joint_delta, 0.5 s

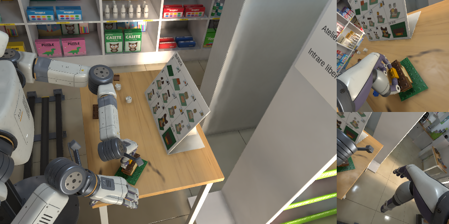R joints 117 93 -88 137 -95 84 -136, 390 -345 267, 0 0 -100, 100 0 0, 96, tips 15 -12 123, 21 106 124, 4 106 125, -13 107 122, -28 104 102. L joints 83 -9 -97 83 61 -113 141, 481 -92 64, 0 0 -100, -63 -78 0, 16, tips 17 -25 107, 17 -67 108, 7 -45 63, -10 -42 56, -22 -42 51. Torso joints 561. Base. Camera 364 -708 1035, 26 64 -72, 96 -25 12

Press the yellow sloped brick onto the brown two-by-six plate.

R499499499499499499500500t500500500 L492499493495493507500485t500487495i502513494m500501500r500500500l500500500 B500500500
